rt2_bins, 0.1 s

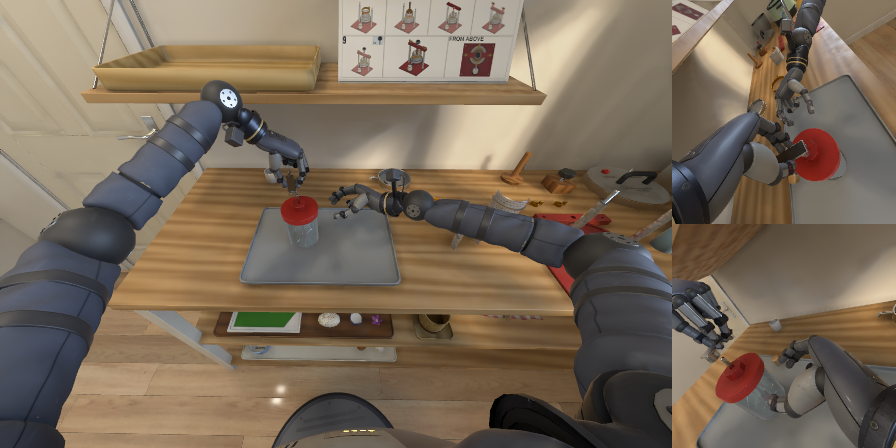R 599 -82 125, 0 89 -46, 100 0 0, 50, tips 15 14 124, 24 80 125, 6 79 125, -10 40 66, -21 39 60. L 621 32 207, 0 1 -100, -11 99 1, 17, tips 14 -29 125, 24 -61 126, 6 -61 125, -10 -43 56, -22 -42 51. Camera 130 -12 554, 68 -10 -72, -15 -99 0

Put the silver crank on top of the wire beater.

0 128 128 128 128 128 128 122 128 128 128 128 128 128 128 128 128 128 128 128 128 128 128 128 128 129 128 128 128 250 128 128 128 128 128 128 128 128 128 128 128 128 128 128 128
